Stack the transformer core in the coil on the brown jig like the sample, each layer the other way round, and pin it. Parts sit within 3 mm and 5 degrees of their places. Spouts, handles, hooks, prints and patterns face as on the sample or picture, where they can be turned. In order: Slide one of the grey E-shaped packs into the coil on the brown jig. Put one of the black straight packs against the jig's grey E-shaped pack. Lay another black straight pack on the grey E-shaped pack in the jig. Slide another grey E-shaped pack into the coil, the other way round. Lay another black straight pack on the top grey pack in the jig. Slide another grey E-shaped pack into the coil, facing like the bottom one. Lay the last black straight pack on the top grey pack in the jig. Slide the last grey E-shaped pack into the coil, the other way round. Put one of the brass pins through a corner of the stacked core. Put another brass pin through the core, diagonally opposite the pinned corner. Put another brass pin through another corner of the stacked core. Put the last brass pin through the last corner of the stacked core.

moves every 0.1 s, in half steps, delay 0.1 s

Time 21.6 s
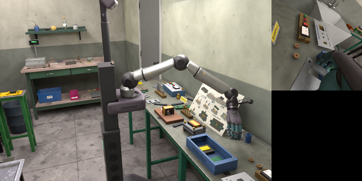C520 R639664515502600498481498402074t516503625i521592625m504592626r487592622l473586610e567568573

B495537500
B494545500
B494551500
B493557500
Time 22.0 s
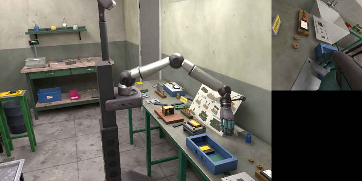C520 R633663529502600497481498402074t514503625i521592626m504592625r488592622l473586610e562568587

B492562500
Rt501534496r500494500 B491567500
B491569500
B491570500
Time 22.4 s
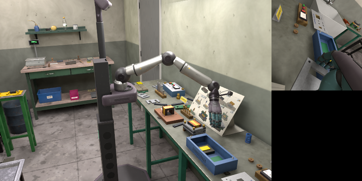C520 R623663553502600497481498402074t514503625i521592626m504592625r488592622l473586610e552568611

B492570500
B492569500
B492566500
B492561500
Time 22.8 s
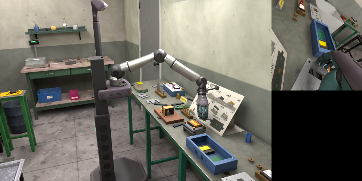C520 R612663581502600497481498402074t514503625i521592626m504592625r487592621l473586610e541568639

B493556500
B494550500
B495543500
Rt502534496 B496534500
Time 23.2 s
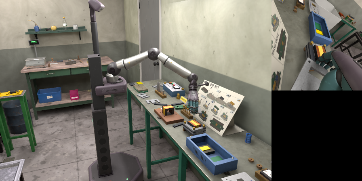C520 R603663605502600497481498402074t514503625i521592626m504592625r487592621l473587610e532568662

B497525500
B498516500
B499508500
hold
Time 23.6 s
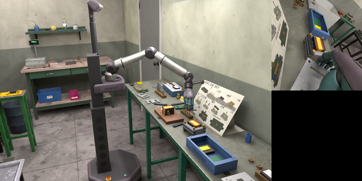C520 R599663616502600497481497402074t515503625i521592626m504592625r487592621l473587610e528568673

hold
hold
hold
hold
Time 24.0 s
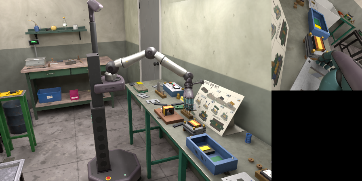C520 R599663615502600497481498402074t516503625i521592626m504592625r487592621l473587610e528568673

R490492508500490500500
R483494517500480500500
R473492525502466500500
R466492534502456498500
